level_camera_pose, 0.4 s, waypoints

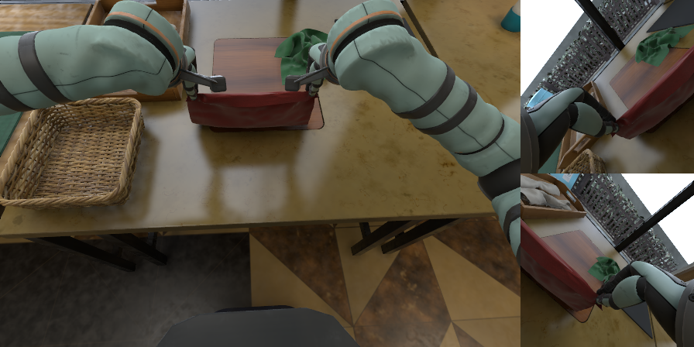R 102 341 373, -1 99 13, -5 -13 99, 0, tips 12 32 105, 18 42 105, 3 40 105. L -118 341 362, 0 99 12, 5 12 -99, 0, tips 12 -30 105, 14 -42 105, 3 -40 106. Base. Head -3 46. Camera 483, 1 88 48, 100 -1 0
R525585343499599513495487599000t500500500i500500500m500500500 L470585341500599512505512401000t500500500i500500500m500500500 B500500500 E500500

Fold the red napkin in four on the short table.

R525573347498598520495480598000t502518493i498490496m501495497 L469573344499598519505519402000t503482494i502512495m500505498
